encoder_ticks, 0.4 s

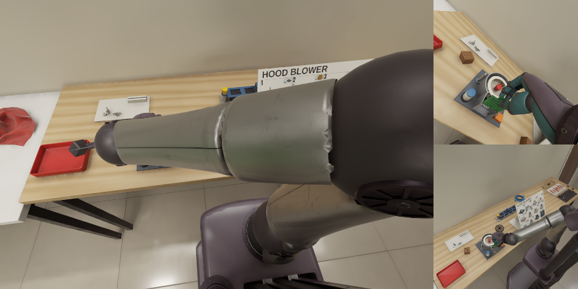R joints -75 3 -13 118 -50 50 89, 336 295 163, 9 -6 -99, 99 6 9, 0, tips 15 40 125, 24 55 125, 6 54 126, -11 43 56, -22 41 50. Torso joints 656. Base. Camera 8 146 646, 51 -7 -85, -13 -99 0
1191,2086,1905,3388,1475,2622,3060,0,15,40,125,24,55,125,6,54,126,-11,43,56,-22,41,50,656,0,0,2048

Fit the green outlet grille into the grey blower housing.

1197,2068,1900,3413,1464,2589,3084,0,16,51,121,23,51,124,5,49,124,-11,44,55,-21,41,50,656,0,0,2048
